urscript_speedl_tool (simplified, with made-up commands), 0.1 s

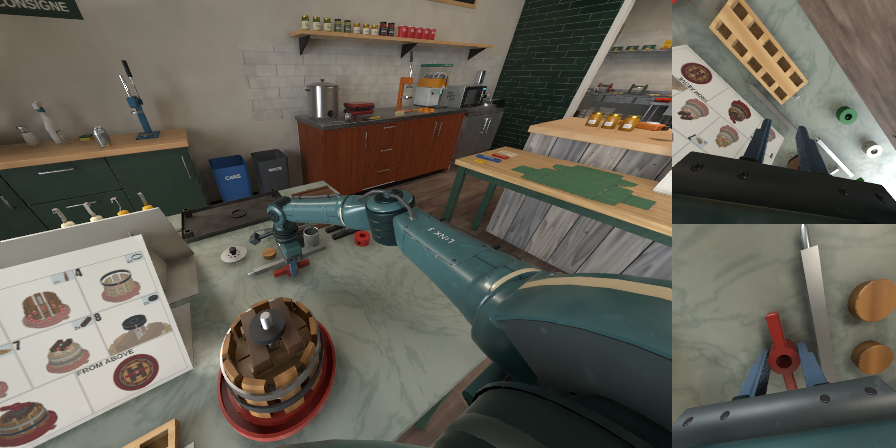R -139 509 500, 0 100 0, -48 1 88, 38. L -500 277 -25, 0 100 0, -41 0 -91, 35. Base. Camera 529, 0 57 83, 100 0 0

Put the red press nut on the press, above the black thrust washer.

right: speedl(in_tool([0.006, -0.018, -0.099, 0.00, -0.01, -0.04]), a=5)
right: rq_move(254)
left: speedl(in_tool([0.000, 0.000, 0.000, 0.00, 0.00, 0.00]), a=5)
left: rq_move(174)
set_base([0.000, 0.000, 0.00])
